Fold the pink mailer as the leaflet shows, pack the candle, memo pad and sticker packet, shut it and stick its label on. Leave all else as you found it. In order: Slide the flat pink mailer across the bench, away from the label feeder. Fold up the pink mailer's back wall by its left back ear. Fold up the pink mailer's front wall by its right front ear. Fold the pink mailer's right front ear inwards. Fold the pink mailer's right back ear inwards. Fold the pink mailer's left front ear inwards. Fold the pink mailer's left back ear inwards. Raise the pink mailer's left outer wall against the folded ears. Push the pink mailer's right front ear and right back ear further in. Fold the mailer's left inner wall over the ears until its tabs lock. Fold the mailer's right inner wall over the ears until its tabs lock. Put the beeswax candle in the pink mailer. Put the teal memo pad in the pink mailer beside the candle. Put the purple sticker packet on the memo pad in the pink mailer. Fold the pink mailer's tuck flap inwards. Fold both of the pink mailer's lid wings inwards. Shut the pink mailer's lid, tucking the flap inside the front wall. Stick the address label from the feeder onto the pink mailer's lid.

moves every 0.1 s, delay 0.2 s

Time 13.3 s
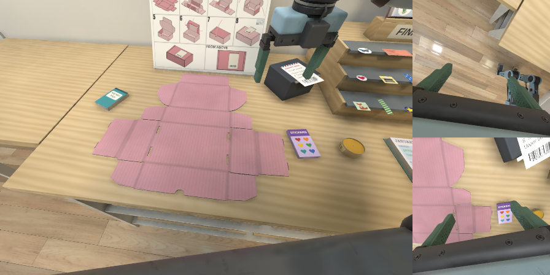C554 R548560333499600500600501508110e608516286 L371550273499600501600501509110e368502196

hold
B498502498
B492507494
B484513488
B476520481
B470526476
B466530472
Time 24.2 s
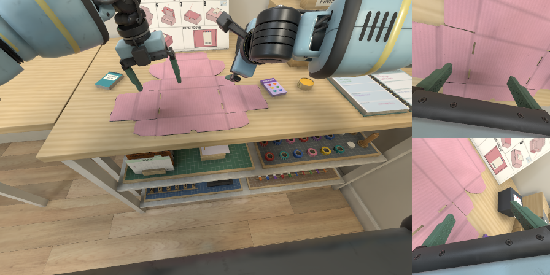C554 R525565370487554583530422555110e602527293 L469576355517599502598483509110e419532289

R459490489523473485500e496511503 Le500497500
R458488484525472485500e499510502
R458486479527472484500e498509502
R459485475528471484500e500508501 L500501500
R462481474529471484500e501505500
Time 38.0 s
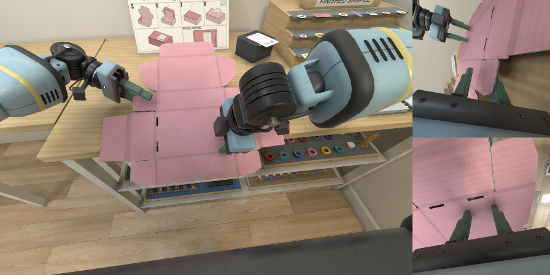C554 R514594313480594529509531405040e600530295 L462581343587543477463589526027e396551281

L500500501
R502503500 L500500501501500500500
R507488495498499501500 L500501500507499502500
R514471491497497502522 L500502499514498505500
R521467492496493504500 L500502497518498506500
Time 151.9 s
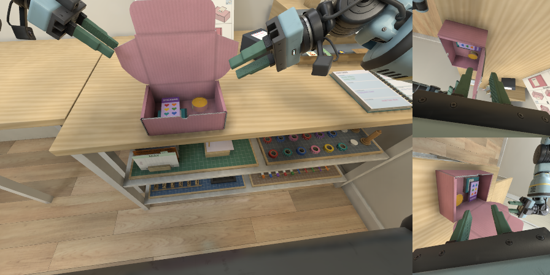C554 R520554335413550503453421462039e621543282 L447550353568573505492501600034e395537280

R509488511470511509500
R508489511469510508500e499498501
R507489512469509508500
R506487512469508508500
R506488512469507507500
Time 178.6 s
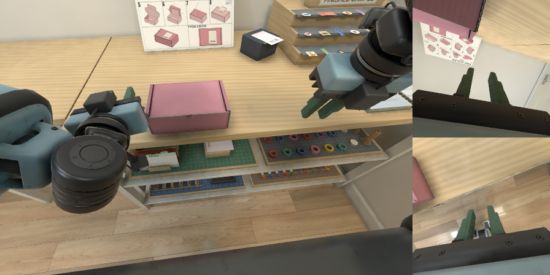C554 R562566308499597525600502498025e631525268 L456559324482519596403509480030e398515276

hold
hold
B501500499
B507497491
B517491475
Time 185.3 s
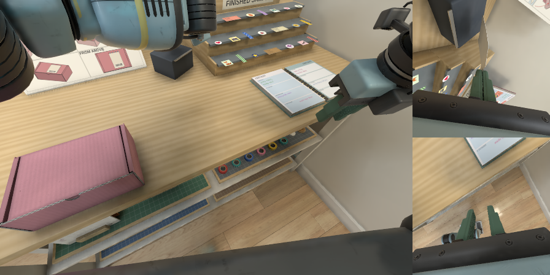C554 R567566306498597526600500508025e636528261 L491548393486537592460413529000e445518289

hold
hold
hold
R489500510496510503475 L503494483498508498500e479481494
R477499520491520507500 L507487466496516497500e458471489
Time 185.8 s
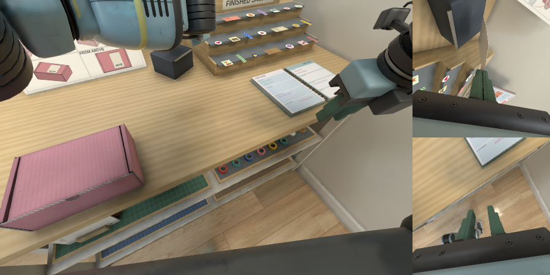C554 R567566306498597526600500508025e636528261 L491548393486537592460413529000e445518289

R470498524489524509500 L506482457495520497500e450472485
R469499526489526509500 L509482453495522497500e448482484
R469499527489527510500 L511481450495523497500e448492484
R467498528488528510500 L511481450494523497500e451501485
R467498528488528510500 L510480449494523497500e455509487
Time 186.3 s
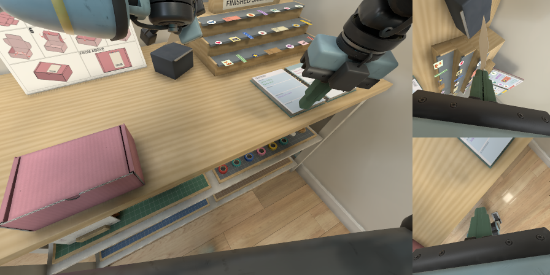C554 R555565317493599513596510473000e625524274 L494541375513542590467417544000e425507283

R467499528489527510500 L510479448495524497500e460509486
R467498528489527510500 L510479448495524497500
R467498529488528510500 L509479448494523497500
R467497529489528510500 L507484461496517497500
R467498529489527510500 L504493482498508498500
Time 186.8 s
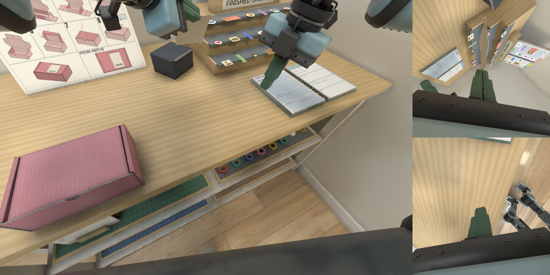C554 R538564333477597498565514426000e610523288 L499530347551548571486423562000e402508275

R467497531489527510500
R467497531488528510500 L501500501500501500500
R476497522492520508500e481501507
R490499509497509504500
L500500499
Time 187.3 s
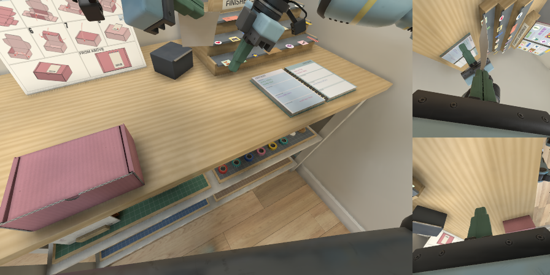C554 R520563350456590495516502401000e594526297 L500526337562550561494426567000e396509272

hold
R500500500
B496502505
B486507518
B474513535
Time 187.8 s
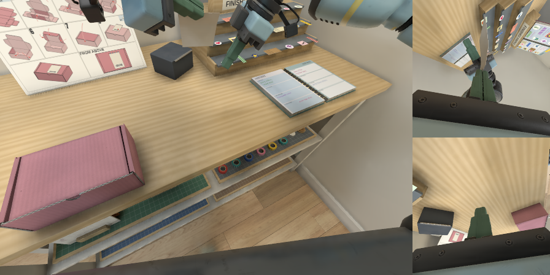C554 R517563353453588496508500400000e592526297 L500526337562549561494426567000e396509273

B462519550
B454522560
B450523565
B450523565
B455521559
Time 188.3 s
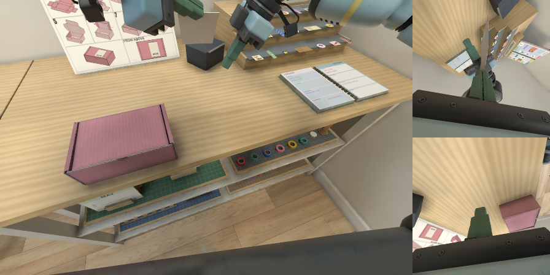C554 R517563353453588496508500400000e592526297 L500526337562549561494426567000e397509272

B464517548
R502501502500500500500 B475512534
R502502503 B488505516
hold
hold
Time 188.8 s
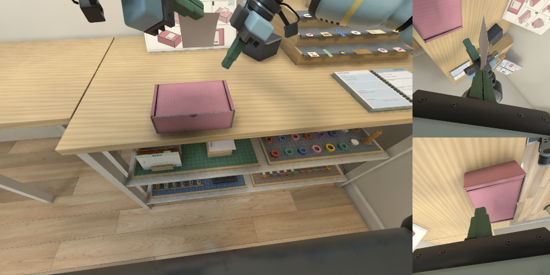C554 R517563353453588496508500400000e592526298 L500526337563549561494425566000e397509273

hold
hold
hold
hold
hold
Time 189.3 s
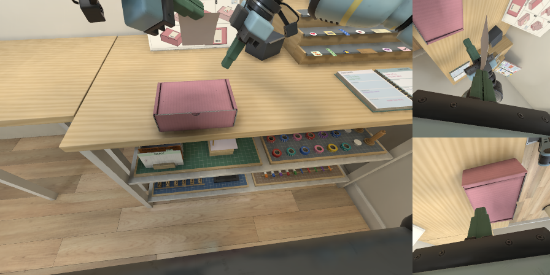C554 R517563353453588496508500400000e592526297 L500526337562549561494426566000e396509273

L501521501
L502541501
L502548502500501500500
L501544503e498520507
L501537504
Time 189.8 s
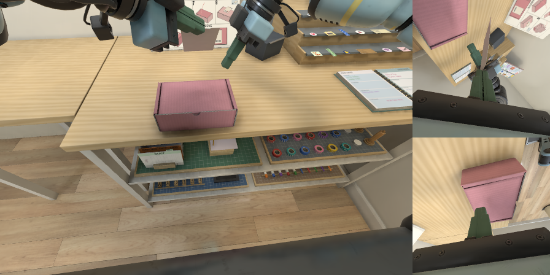C554 R517563353453588496508500400000e592526298 L501535338562549561495426566000e396513274

L501529504
L500517502
hold
hold
L500499500
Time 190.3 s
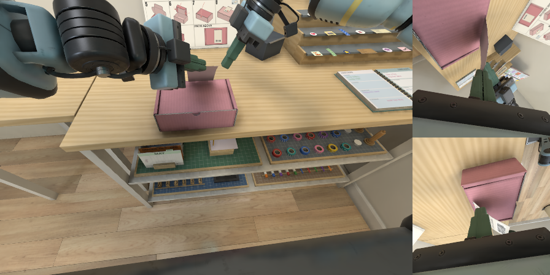C554 R517563353453588496508500400000e592526297 L501553339563549560495425567000e395523277

hold
hold
L501499501
hold
hold
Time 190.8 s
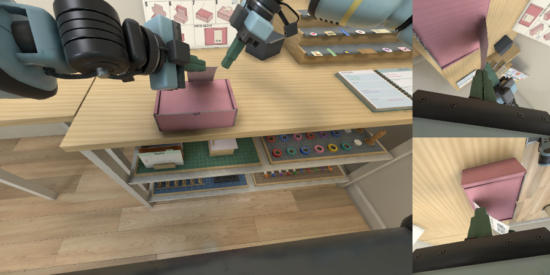C554 R517563353453588496508500400000e592526297 L501553339563549560495425566000e395523278

hold
L499507495500504497500
R497502499 L498514490500506495500
R483510494 L498519489500505496500
R470519489500501500500 L500519489
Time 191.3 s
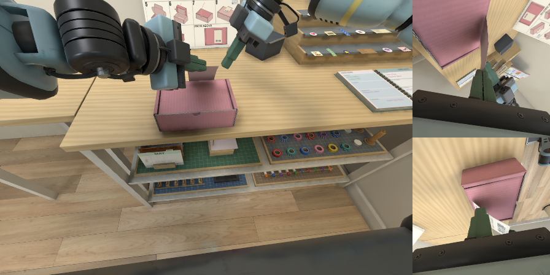C554 R517563353453588496508500400000e592526297 L501554339565548559495426567000e394524277

R467523489 L501519490
R472523491 L501518491
R481519495 L501517493e497512500
R489513497 L500514495500500499500e499510500
R496509499 L501511496
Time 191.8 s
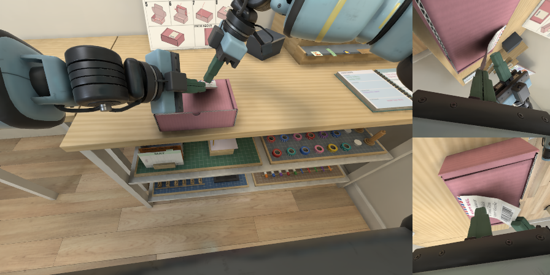C554 R504572349453588497507500400000e586530300 L501564333569546556496426567000e391534277

R499507502 L501509497
R499504512 L500505499
R498503520 L500503499500500500512
R498503517
hold
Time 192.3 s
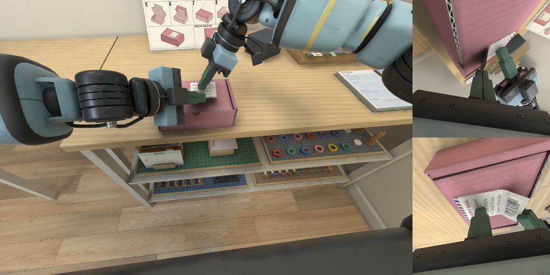C554 R500577350453588496507500400000e583532301 L501569332569545556495425566000e390538277

hold
L500498499
L496494496499500501500
L492491497498499501488
L499493507497497502500
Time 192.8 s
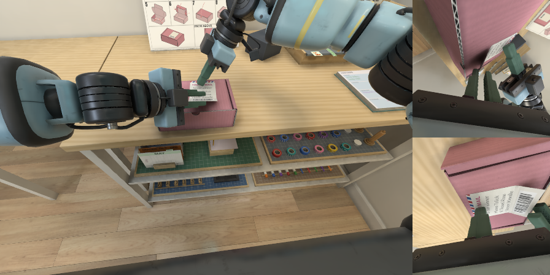C554 R500577354453588496507500400000e580533302 L501570331570545556495425567012e390539277

L508497521496496504500
L510504531497496504500e523490515
L506511534498497502500e521495513
L501514527499499501500e514503509
L499514519e507506505
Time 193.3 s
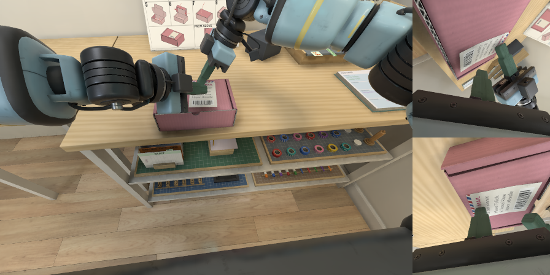C554 R500577354453588497507500400000e580533302 L502567338564552557495429570000e395533280

L499511510
L500509502
L500505492
L501504482
L502505475
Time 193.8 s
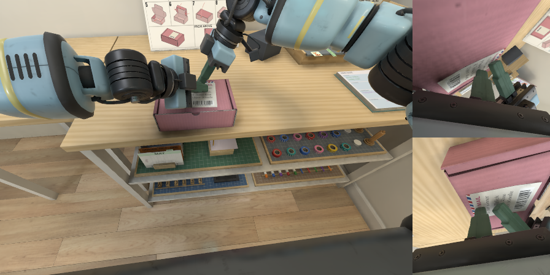C554 R500577354453588497507500400000e580533302 L503573347563552557495429570000e399535283

L503505474
L503505474e495503497
L503504475e495500497
L501498481
L499491487498501500540
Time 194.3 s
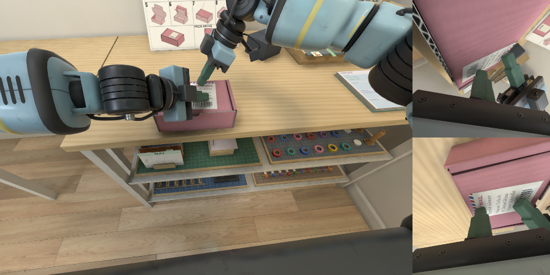C554 R500577354453588497507500400000e580533302 L503574336563552558495428570000e396538281

L492482490499500500540
R501501501 L485477488500500500540
R503494500 L478474485500500500540
R506485499500500500540 L474472482499500500526
R514478495500500500540 L473471481e477478473
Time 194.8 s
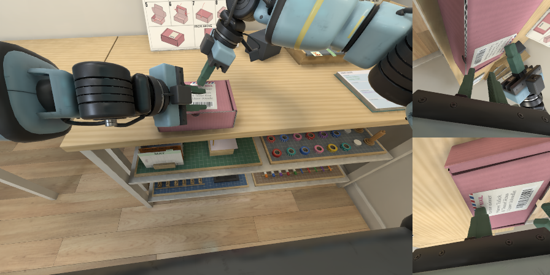C554 R500577354453588497507500400000e580533302 L500567328563552557495429570033e391534277

R524478491500500500540e524486493 L476473482e479479473
R533478488500500500540 L485483489e488489483
R539478487500500500531
R541480487
R541479487
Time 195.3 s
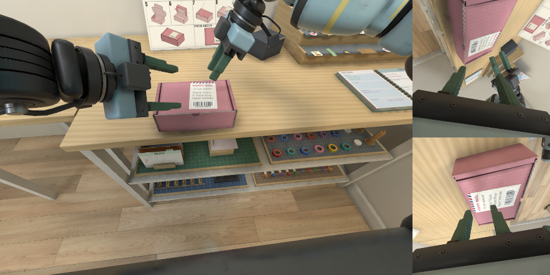C554 R510566350453588497507500400043e590527298 L487553319563552557495429571059e379524265

R540479486 L500500500
R537480487
R522489492
R507497497
hold
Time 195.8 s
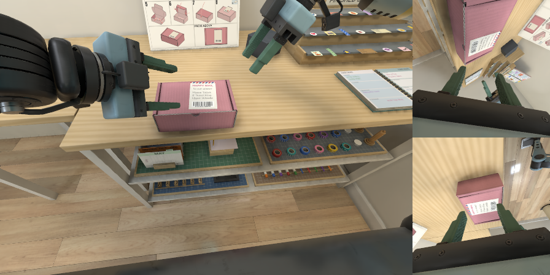C554 R532555342453588497507500400060e608524289 L487553319563553557495430571059e379524264

hold
hold
hold
hold
hold
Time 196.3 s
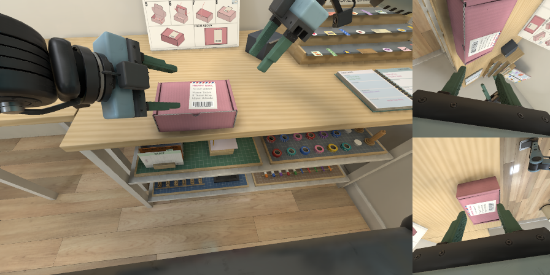C554 R534554341453588497507500400060e609524288 L487553319563553557495430571059e379524264

hold
hold
hold
hold
hold
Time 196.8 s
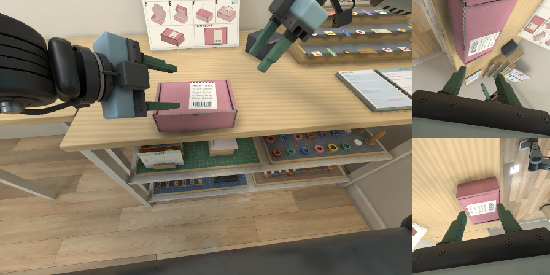C554 R534554341453588497507500400060e609524288 L487553319563553557495430571059e379524264

done
